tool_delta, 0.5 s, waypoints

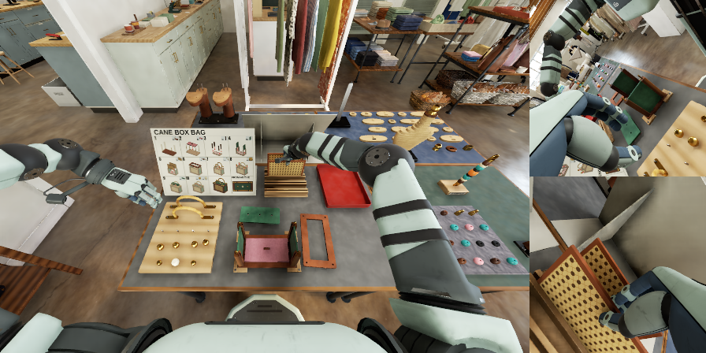R 100 576 559, 0 100 4, -16 -4 99, 0, tips 13 30 105, 18 43 106, 3 43 105, -11 40 102. L -323 428 255, 17 98 -3, -97 17 14, 30, tips 12 -18 105, 20 -60 105, 5 -61 106, -8 -34 56. Base. Head 0 50. Camera 678, 0 77 64, 100 0 0

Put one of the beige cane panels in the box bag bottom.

R504497388500500500501t501513496i499494498m500499500r500498500 L500500500500500500499t500500500i500500500m500500500r500500500 B500500500 E501500
